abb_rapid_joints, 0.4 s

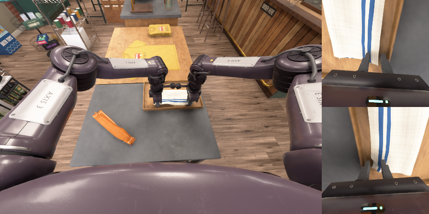R joints 93 25 -123 75 -60 10 49, 557 -178 31, 1 0 -100, 100 5 1, 28. L joints 90 3 -119 64 -63 12 67, 549 20 32, 1 0 -100, -100 -6 -1, 28. Torso joints 747. Base. Head 0 57. Camera 128 -1 644, 54 0 -84, 0 -100 0
T_ROB_R: MoveAbsJ [93.3,24.9,-122.7,75.0,-59.8,10.0,49.1], vmax, fine, tool0;
T_ROB_R: g_MoveTo 27.8;
T_ROB_L: MoveAbsJ [90.0,2.8,-119.2,63.7,-62.8,11.7,67.3], vmax, fine, tool0;
T_ROB_L: g_MoveTo 27.6;
Set_torso [747.0];
Set_base [0.0,0.0,0.0];
Set_head [0.0,57.2];

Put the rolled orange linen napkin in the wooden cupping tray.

T_ROB_R: MoveAbsJ [96.3,23.9,-117.1,85.2,-66.1,7.5,63.9], vmax, fine, tool0;
T_ROB_L: MoveAbsJ [96.1,14.2,-118.2,76.7,-65.0,11.3,61.5], vmax, fine, tool0;
Set_torso [751.6];
Set_base [0.0,-0.1,0.0];
